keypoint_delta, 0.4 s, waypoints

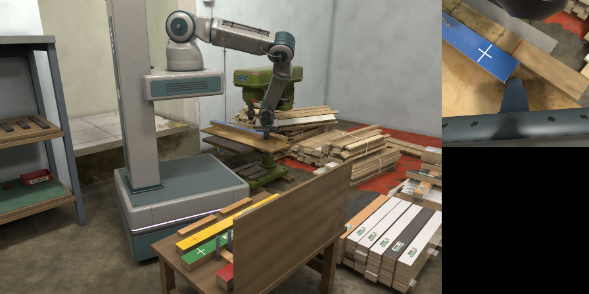R 232 511 1618, 8 81 58, 99 0 -14, 0. Base. Camera 831, 0 33 94, 100 1 0

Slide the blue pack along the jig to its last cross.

R465500538492497504501497504
